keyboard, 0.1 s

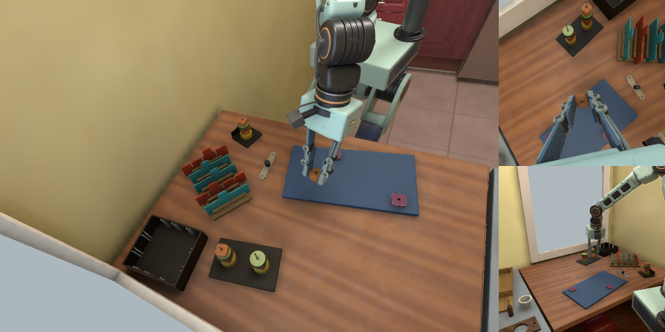R 51 527 353, -18 97 -19, -73 0 68, 28. Base. Camera 689, -15 80 59, 98 19 0

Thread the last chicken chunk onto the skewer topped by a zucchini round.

> a15 s16 q4 x3
